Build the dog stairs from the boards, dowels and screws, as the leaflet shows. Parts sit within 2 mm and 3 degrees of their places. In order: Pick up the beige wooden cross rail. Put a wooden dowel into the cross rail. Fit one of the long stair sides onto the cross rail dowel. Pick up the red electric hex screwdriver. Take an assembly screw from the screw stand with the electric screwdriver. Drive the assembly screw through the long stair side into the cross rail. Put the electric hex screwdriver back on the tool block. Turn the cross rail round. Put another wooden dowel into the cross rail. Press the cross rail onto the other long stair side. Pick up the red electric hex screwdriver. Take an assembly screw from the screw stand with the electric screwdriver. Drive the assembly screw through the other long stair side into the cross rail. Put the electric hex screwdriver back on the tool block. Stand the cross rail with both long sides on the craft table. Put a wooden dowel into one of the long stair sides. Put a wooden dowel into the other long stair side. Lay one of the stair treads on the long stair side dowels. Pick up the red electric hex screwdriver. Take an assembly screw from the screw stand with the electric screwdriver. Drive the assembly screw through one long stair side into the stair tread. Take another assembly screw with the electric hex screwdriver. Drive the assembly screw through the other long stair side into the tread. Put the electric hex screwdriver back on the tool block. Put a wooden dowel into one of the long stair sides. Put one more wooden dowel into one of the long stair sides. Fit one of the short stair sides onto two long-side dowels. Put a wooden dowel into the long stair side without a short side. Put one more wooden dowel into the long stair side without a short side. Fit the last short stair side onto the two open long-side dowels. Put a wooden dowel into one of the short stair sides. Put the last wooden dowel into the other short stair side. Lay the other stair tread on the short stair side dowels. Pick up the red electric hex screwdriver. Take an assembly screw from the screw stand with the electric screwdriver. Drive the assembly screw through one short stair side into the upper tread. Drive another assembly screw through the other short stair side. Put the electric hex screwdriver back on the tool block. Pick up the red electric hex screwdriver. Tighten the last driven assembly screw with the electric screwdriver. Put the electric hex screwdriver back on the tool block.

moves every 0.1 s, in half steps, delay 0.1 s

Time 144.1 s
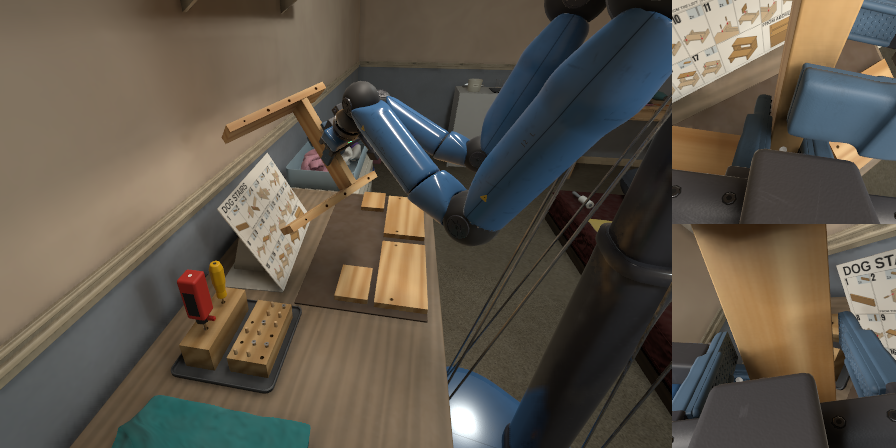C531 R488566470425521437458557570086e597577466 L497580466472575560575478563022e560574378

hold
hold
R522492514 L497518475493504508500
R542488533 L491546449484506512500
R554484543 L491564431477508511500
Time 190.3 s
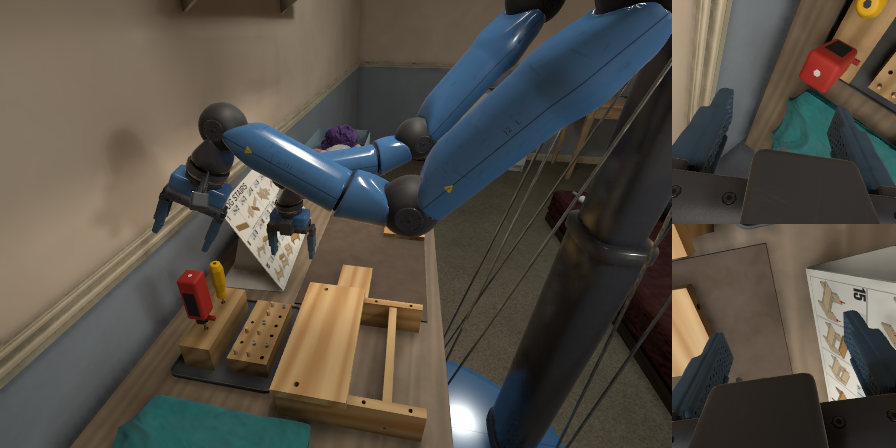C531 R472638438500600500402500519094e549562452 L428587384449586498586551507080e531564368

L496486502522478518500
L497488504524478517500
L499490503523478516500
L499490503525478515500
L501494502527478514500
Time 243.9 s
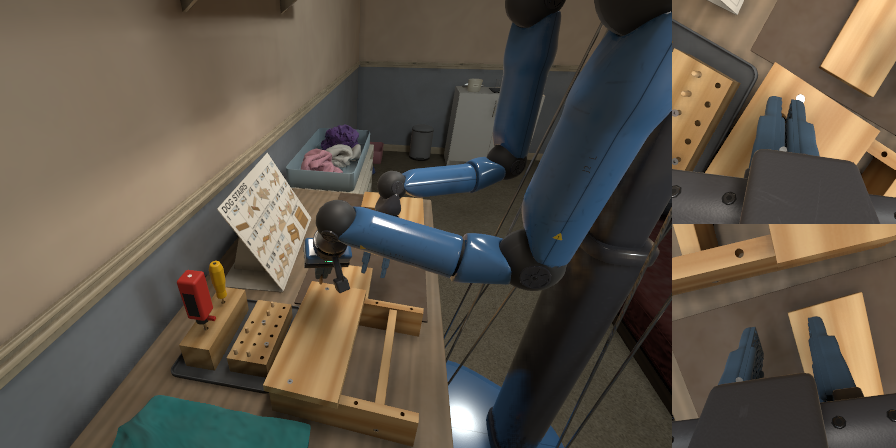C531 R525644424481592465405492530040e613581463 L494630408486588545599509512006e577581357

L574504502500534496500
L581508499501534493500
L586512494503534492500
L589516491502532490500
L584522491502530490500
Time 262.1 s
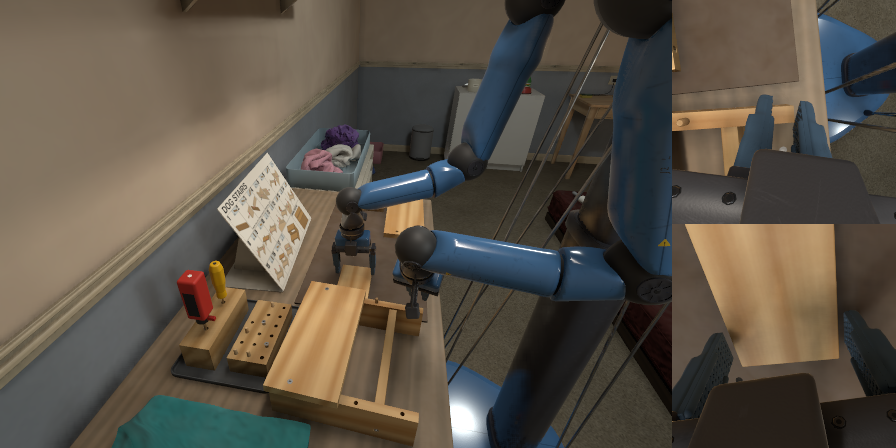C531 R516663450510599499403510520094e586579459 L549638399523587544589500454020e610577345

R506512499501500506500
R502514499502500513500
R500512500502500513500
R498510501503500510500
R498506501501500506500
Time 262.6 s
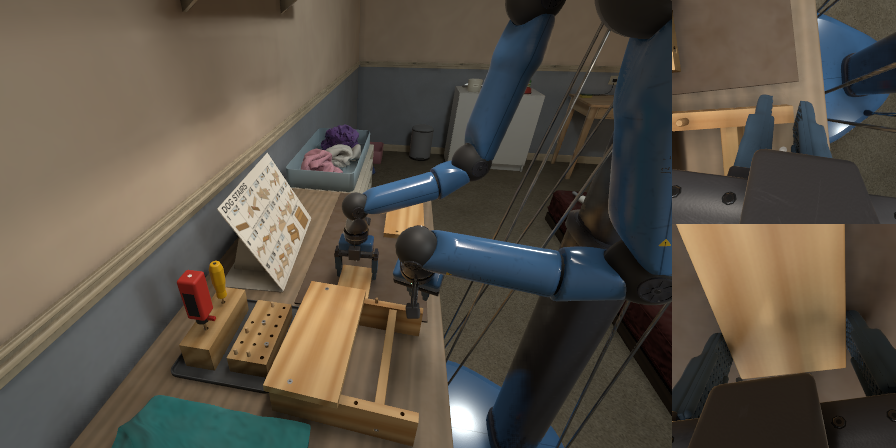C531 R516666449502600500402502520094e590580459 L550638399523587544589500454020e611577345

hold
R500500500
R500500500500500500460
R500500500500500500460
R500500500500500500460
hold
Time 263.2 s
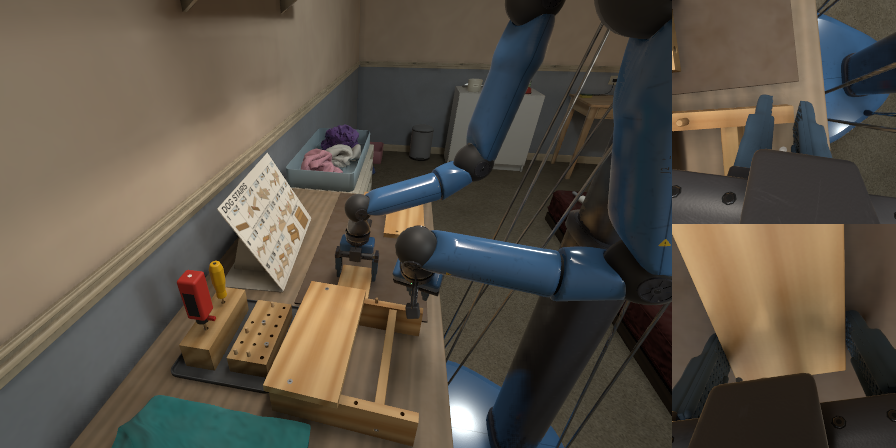C531 R516667449500600500402500520092e590580459 L550638399523587544589500454020e610577345

R500500500500500500490
R500500500500500500490
R500500500500500500490
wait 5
R500472500
R500446500501498502500 L498498501500502500522
R495436498498490505500 L492486502503506507500
R492438497495482509500 L483472506505512515500
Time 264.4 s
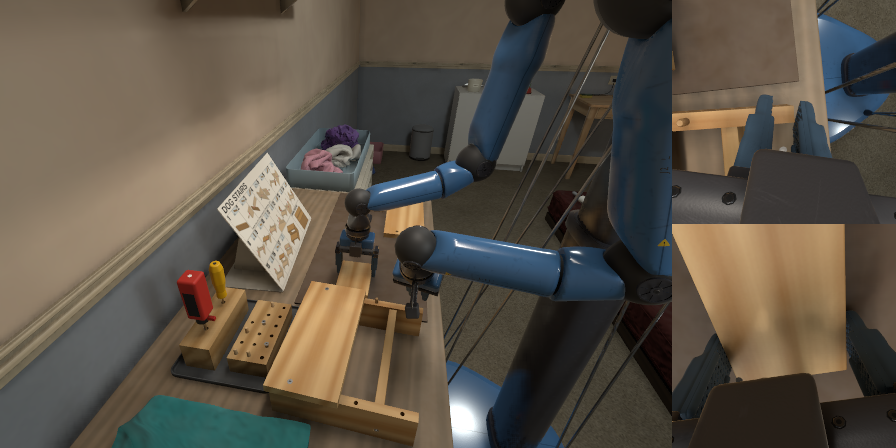C531 R516661449500600500402500519092e593581460 L549637399523587544589500454020e610577345

R489442496495474513500 L475462508506520522500
R488448497494470516500 L471456509507524523500
R485448496494468516500 L469452510508524525500
R486446494494468516500 L470450512508526525500
R486446494493468519500 L470448512509526523500
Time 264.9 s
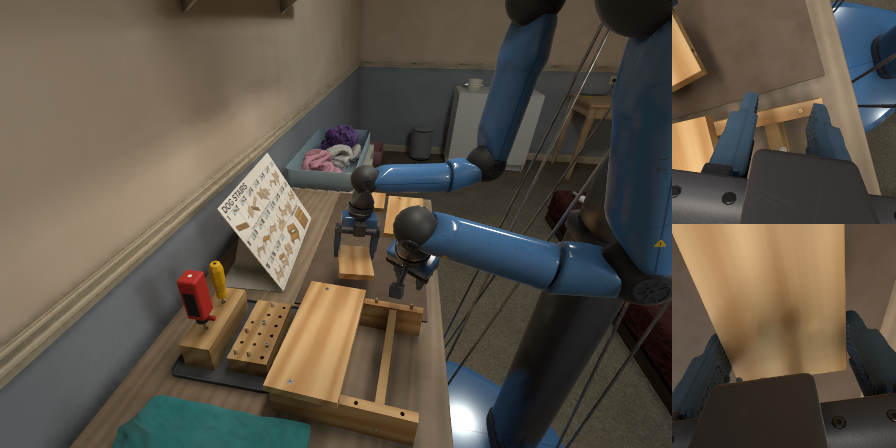C531 R513644448487599493401486492092e600581461 L542626402513588546575522437042e608577346

R486446494493468519500 L470448512509526523500
R488444493495468518500 L473448513509526524500
R488444493495468518500 L473450513509526524500
R488444493493468519500 L473450513509526523500
R488444493493468519500 L474448515510526522500
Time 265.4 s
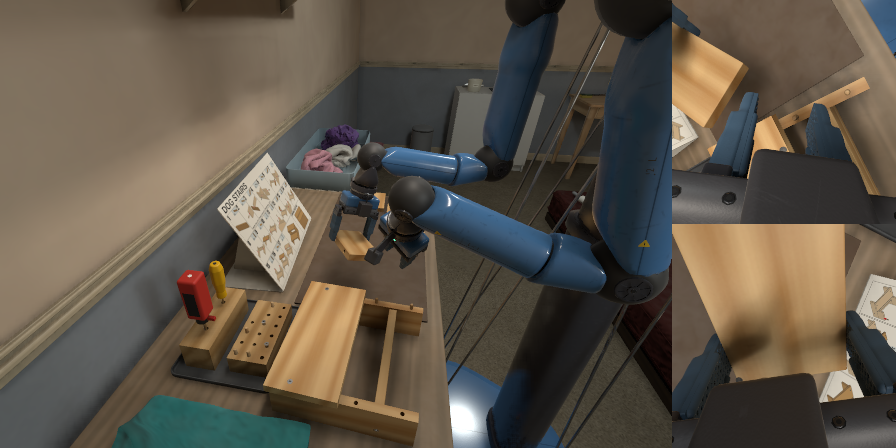C531 R509629446473595482412468464092e604581461 L534611405505586551550542424042e603579348

R489444492495468518500 L476448516510526522500
R490444494495468518500 L476448516510526522500
R492444493493468519500 L478448515510526522500
R492444493494470520500 L476450516511526523500
R491444491494470520500 L477450518511526523500
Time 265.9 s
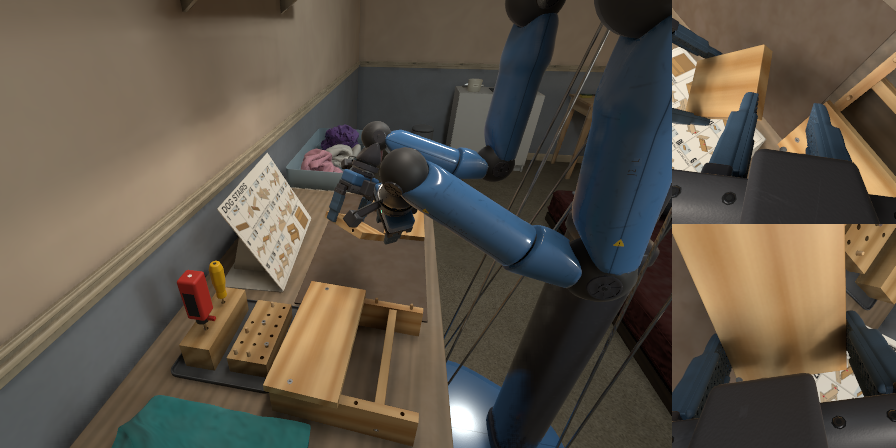C531 R507615445466589469432454444092e605581461 L528598409502582558522556420042e597580351

R494442492496470520500 L480450518512526521500
R494444492496470520500 L481450520512526521500
R494446492495468522500 L481450520513526523500
R494444492495470522500 L483450524513524523500
R497444493496470520500 L483452526513524523500
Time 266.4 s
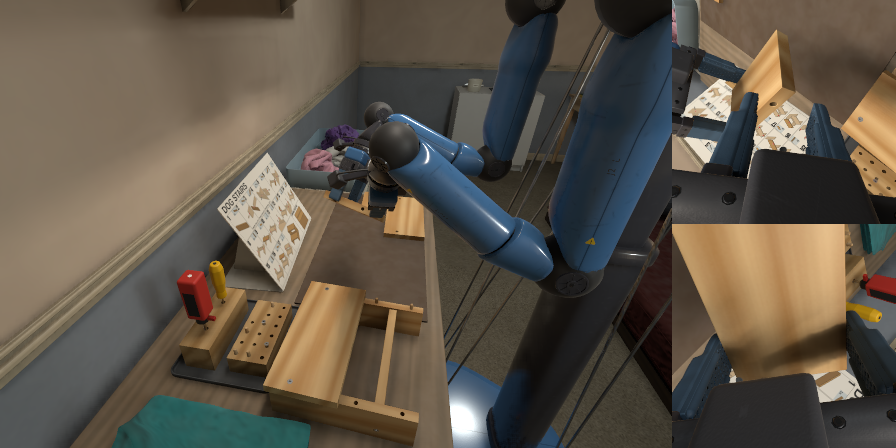C531 R505600442460579454461440430092e603581461 L522585414500575566489566426042e588581354

R497444493496470520500 L484456532513524523500
R497448493496470520500 L486464536512522521500
R496456495497474517500 L491490542507516514500
R499468498497482512500 L496516542503508507500
R499482498497490508500 L501516526
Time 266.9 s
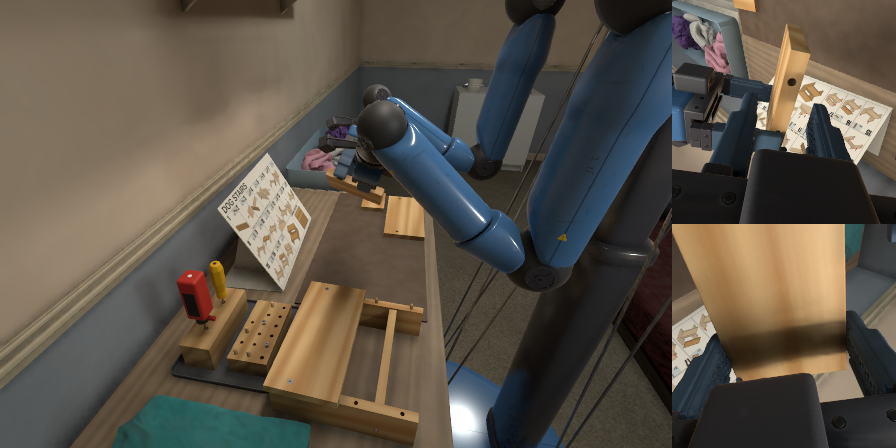C531 R504586441461570441493434425092e597581463 L518575423501568573462568437042e579581357

R502492499
L502500499
R502500499
hold
hold
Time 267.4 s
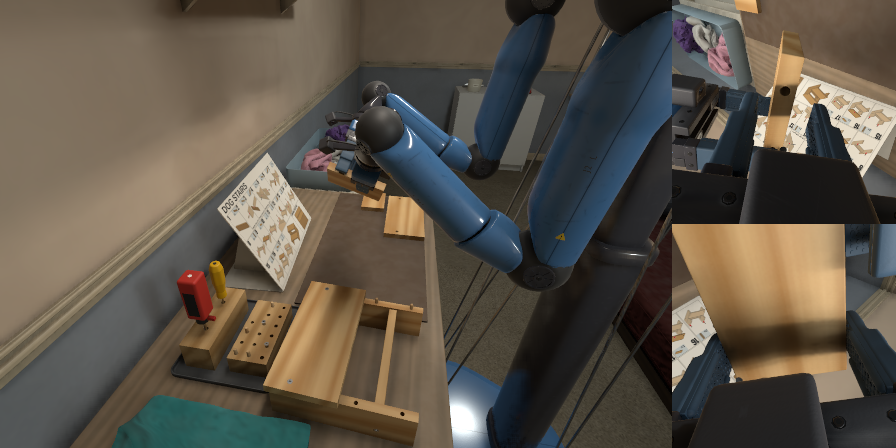C531 R504583440461568438499433426092e596581463 L518578427501567574461568438042e579581357

hold
hold
L502498499
hold
hold
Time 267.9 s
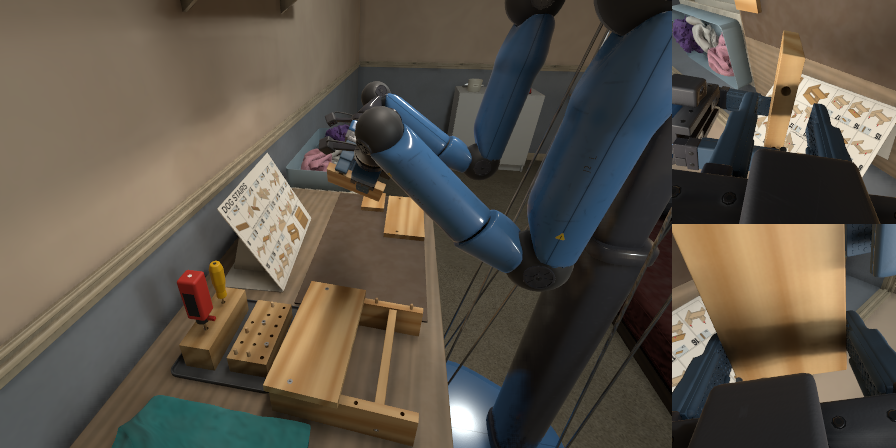C531 R504583440461568438499433426092e596581463 L518577427501567574461568438042e580581357

hold
L502512514503500501500
L504524527
L506528531
L504526531
L501526530
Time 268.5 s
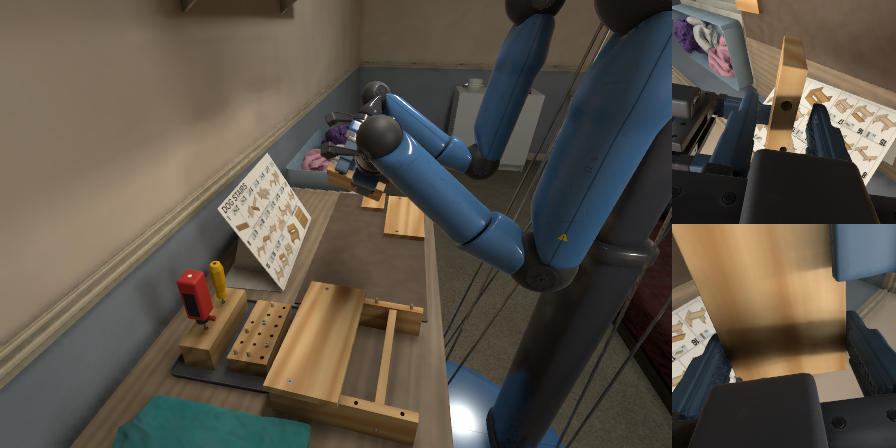C531 R504583440461568438499433426092e596581463 L519583432501567575461569439042e581581357

L500524529
L502514517
L500504504
hold
L500498500500500500460
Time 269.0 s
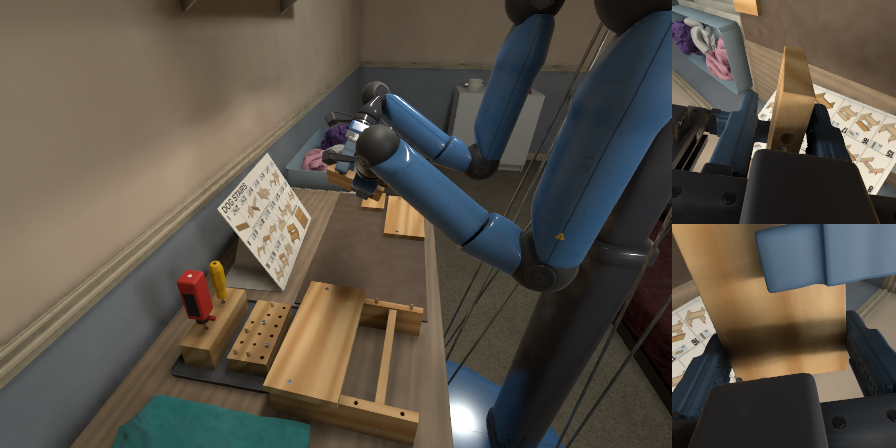C531 R504583440461568438499433426092e596581463 L519587437501567575461569439042e581581357

L500500500500500500460
L500500500500500500460
L502500499500500500468
hold
hold
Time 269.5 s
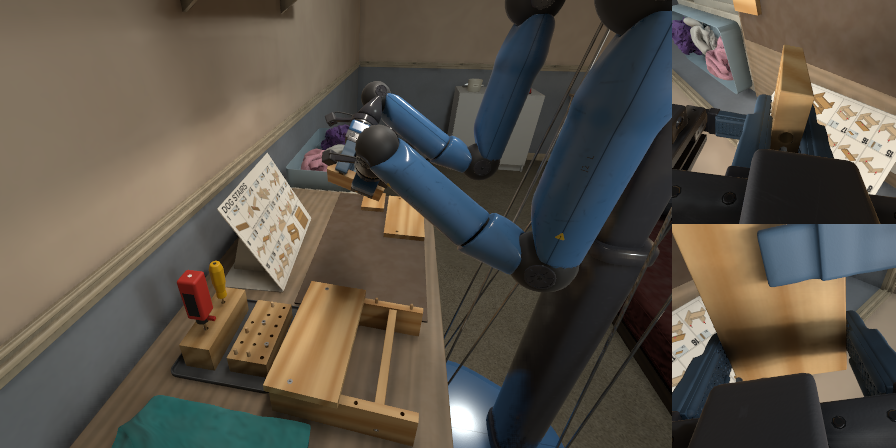C531 R504583440461568438499433426092e596581463 L519587437501567574461569439021e581581357

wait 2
R500500500500500500510 L500498500
hold
R503492507
R512476521
R516472524500500500500
R511486513
hold
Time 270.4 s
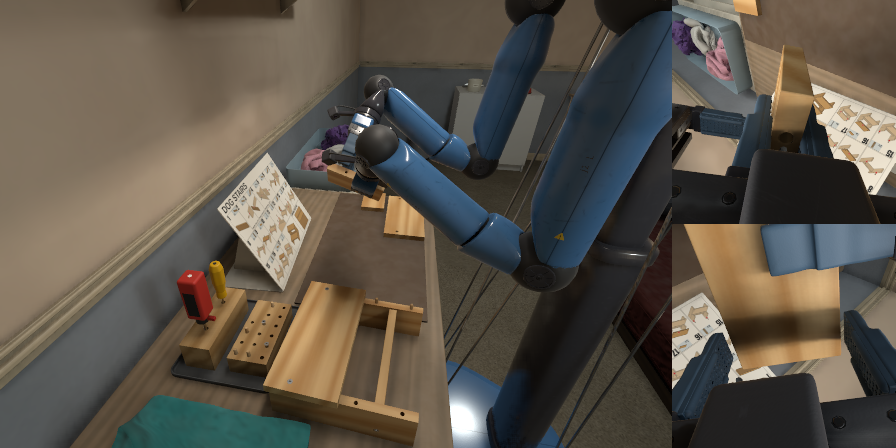C531 R506579444461568439499433426094e595581464 L519587437501567574461569439021e581581357

hold
hold
hold
R500498500
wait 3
R504490522502504499500 L515494480495494507500
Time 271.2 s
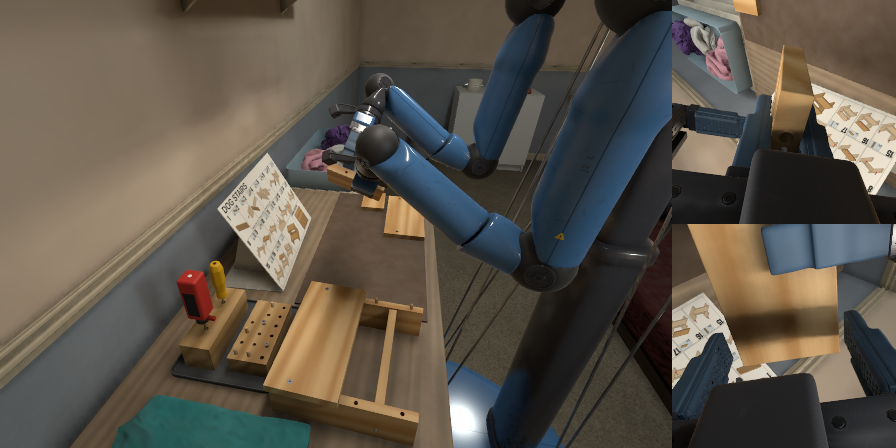C531 R506579444461569439499433426094e595581464 L519587437501567574461569439021e581581357

R509486547505510497500 L531490458488488512500
R502500564510520493500 L550490438480484514500
R490522571514528491500 L559496425474482510500
R484532574514532491500 L559516423470484501500
R483538570512534492500 L552540428466488494500
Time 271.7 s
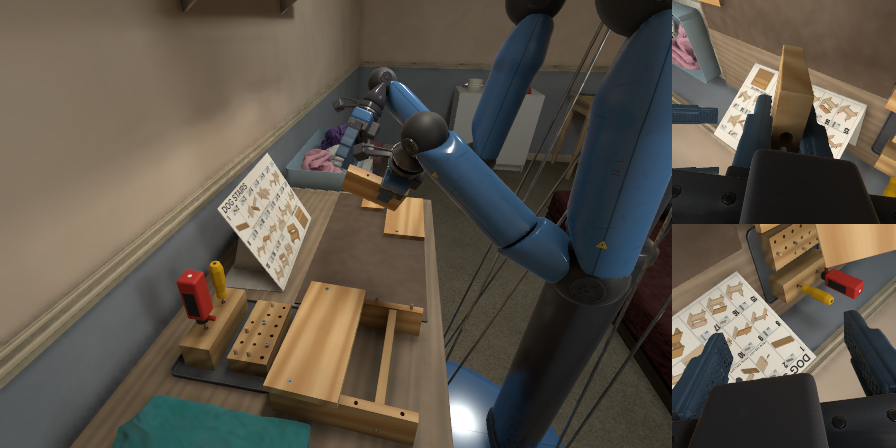C531 R505582461454576454480440422094e594581465 L532587420485580559465551421021e597580346

R483552561510534489500 L541558438464494490500
R489566547506532484500 L532570447463498491500
R506584517497526479500 L523578451462500494500
R525596488491518476500 L518580454462500496500
R540596468488510475500 L513582458462500496500
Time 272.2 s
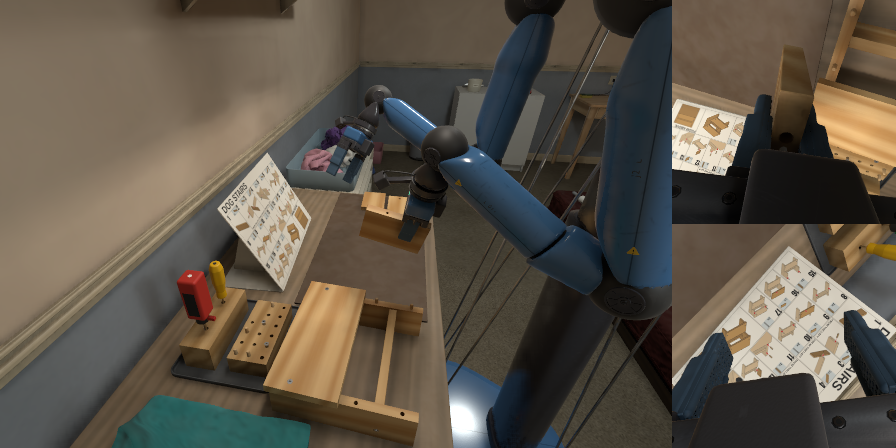C531 R505601469458584466451447431094e599581463 L540606406489596527471523407021e601578339

R548588452486504476500 L511584464463498493500
R553580444484500476500 L508582476468496489500
R554572436484498476500 L507576488473494486500
R554564428482496477500 L505564496483496488500
R555552420481492478500 L502548499495498494500
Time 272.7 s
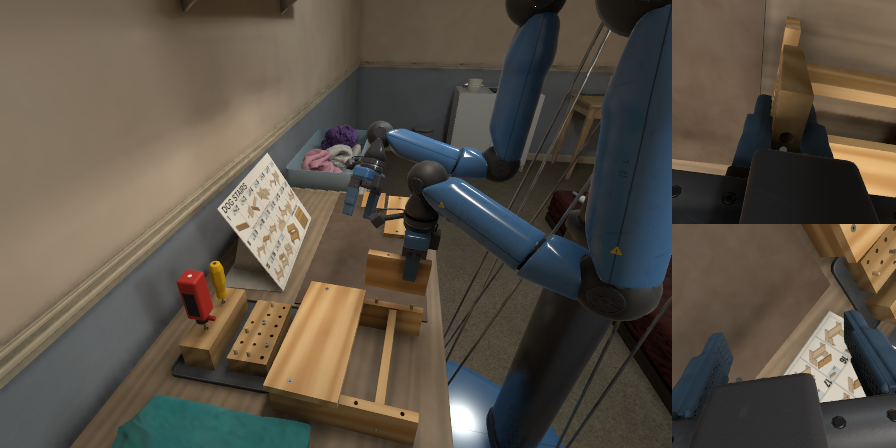C531 R519623453477585453439450438094e609581460 L542628400499600500475500403021e597579341

R550536410479490484500 L502524499499498498500
R542520402479488488500
R527506414480488492500 L502498499
R515494433485490496500
R504492462490494498500
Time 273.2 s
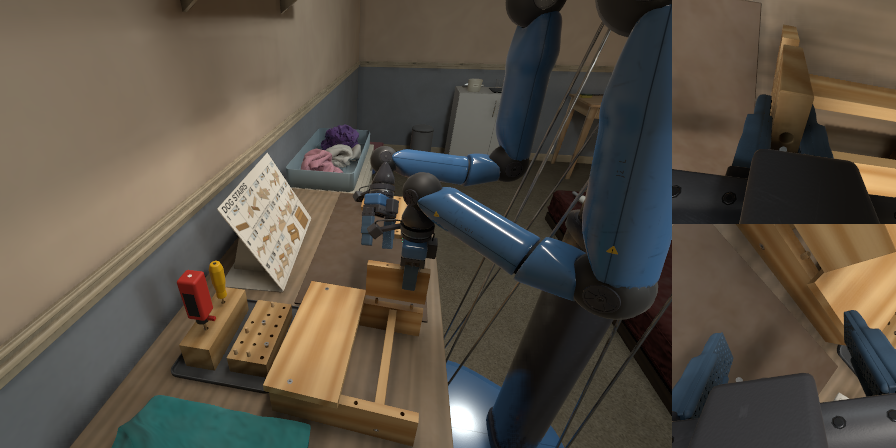C531 R528629432491578439439447441094e613581460 L543631400500600500475500403021e596579341

hold
hold
hold
hold
hold
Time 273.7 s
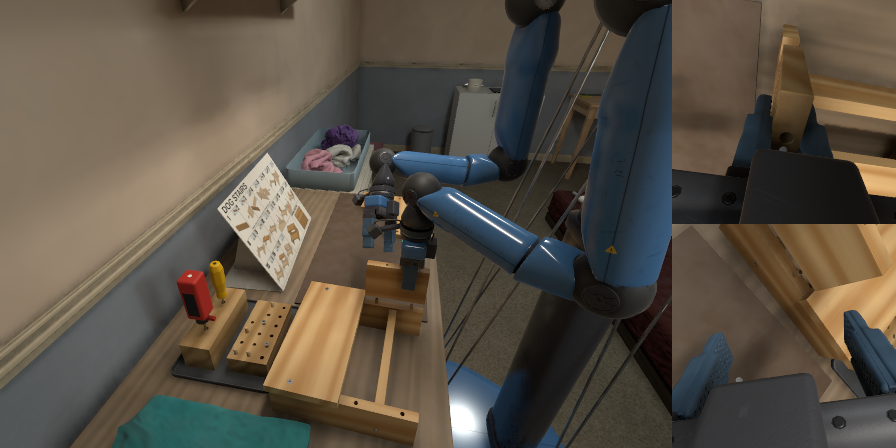C531 R529628429493577436440446442094e613581461 L543631400500600500475500403021e597579341

L500510500
L501520502503500501500
L501520502
L500514500
L500512500
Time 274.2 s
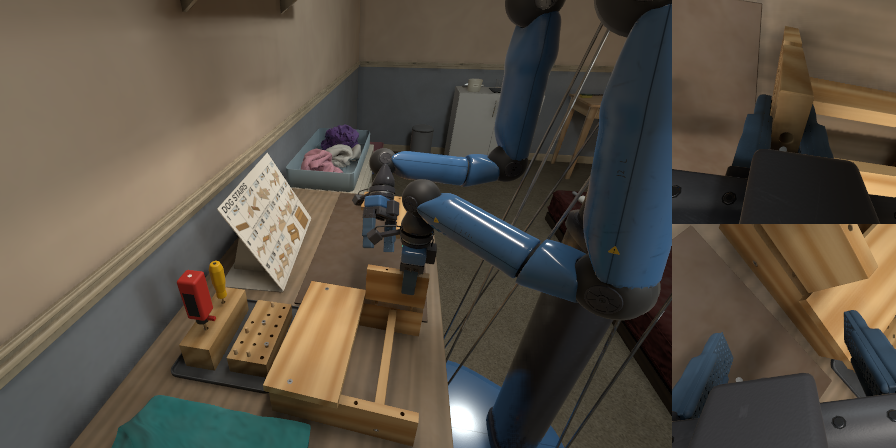C531 R529628429493577436440446442094e613581461 L543635400500600501475501403021e597579341

L500510500
L500508500
hold
hold
L500512500
L500518500
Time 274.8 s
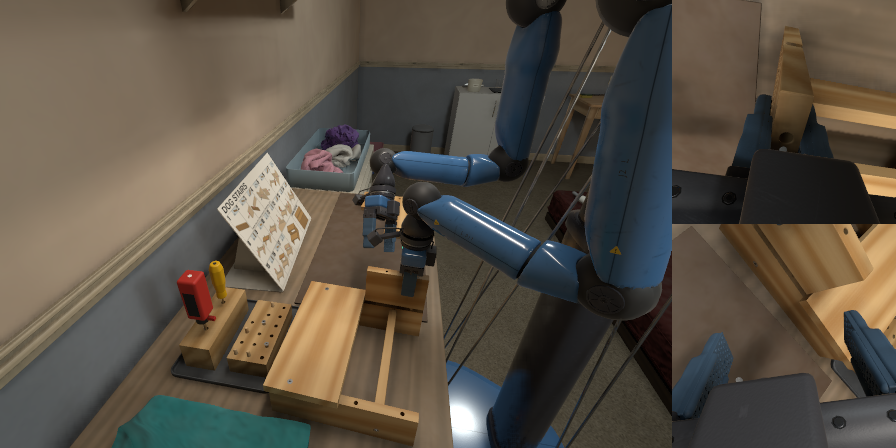C531 R529628429493577436440445442094e613581461 L543636400499600501475501403021e597579341

L500522500
L500524500
L500514500
L500506500499500498510
L500504500
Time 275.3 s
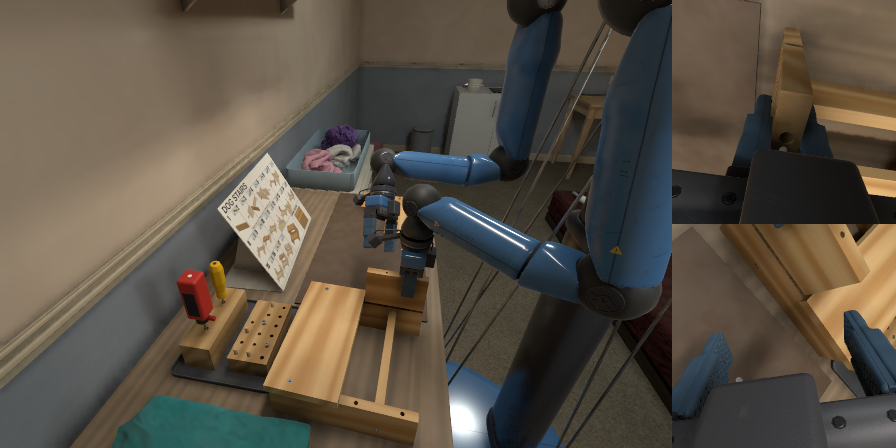C531 R529628429493577436440445442094e613581461 L543637400499600501475501403021e597579341

hold
hold
hold
hold
L496498502
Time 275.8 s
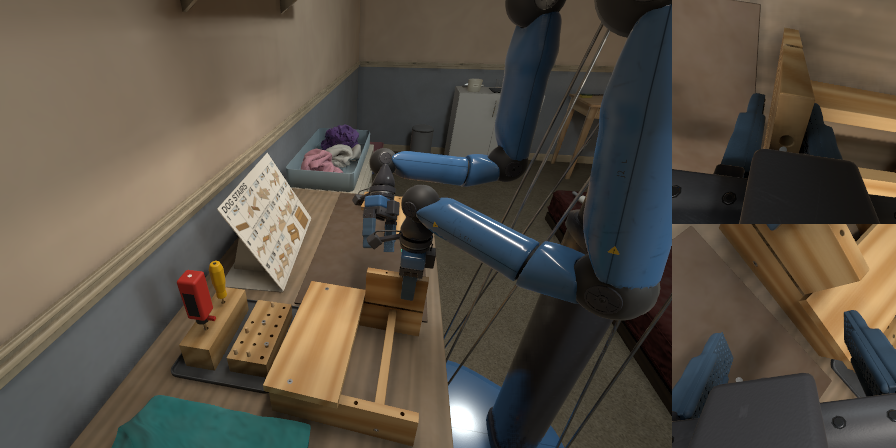C531 R529628429493577436440446442094e613581461 L543637400500600501475500403031e597579341

L478498506
L459500511
L456512510
L466524507498500501500
L482534504
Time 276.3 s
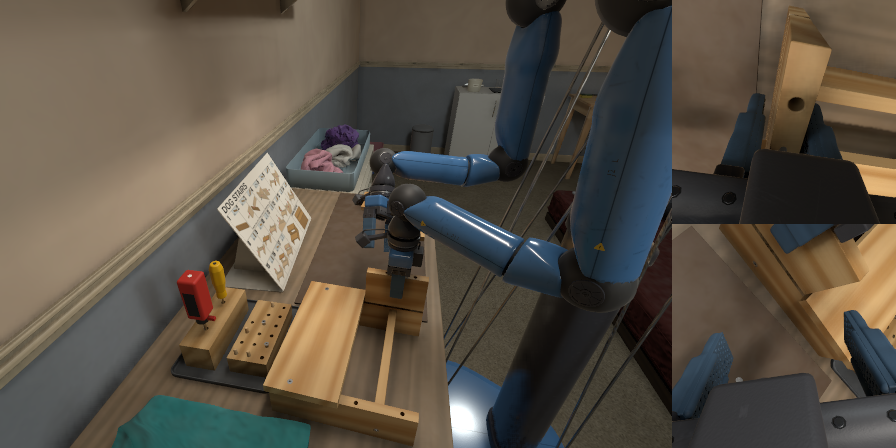C531 R529628429493577436440446442094e613581461 L536638402500600501475501403031e593580346

L495540503
L500542500500500500500
L502540499
L502538499
L503550496
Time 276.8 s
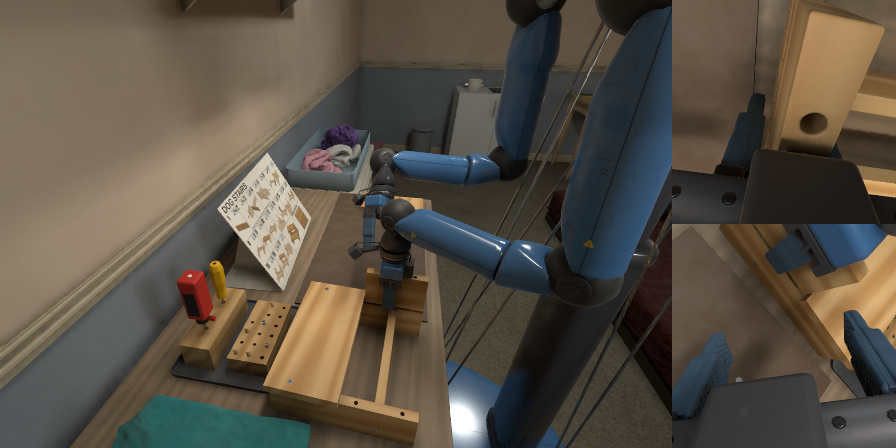C531 R529628429492577436440445442094e613581461 L533647403500600500475500403031e591581349

L503558496
L503562496
L495502503500500500500
hold
L496504502500500500500
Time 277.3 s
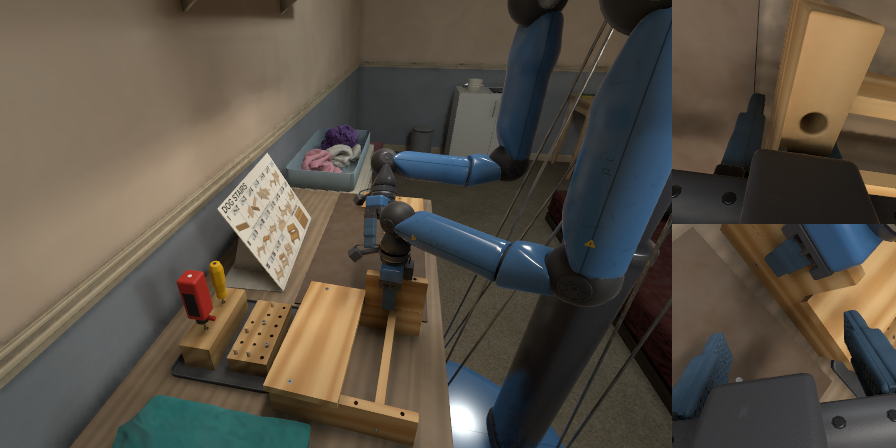C531 R529628429492577436440445442094e613581461 L533648403500600501475501403031e591581349

hold
hold
L505482496
L510466493497500499500
L507472497
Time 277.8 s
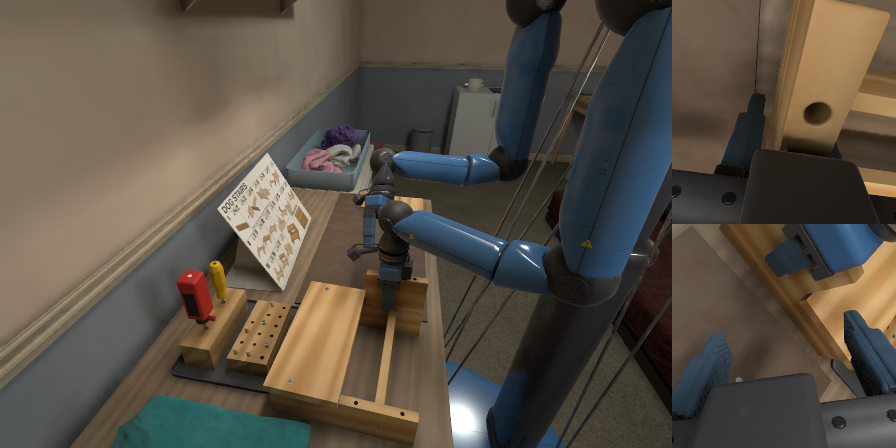C531 R529628429493577436440445442094e613581461 L533646403501600501475501403031e591581349

hold
hold
hold
L500468500
L498438501
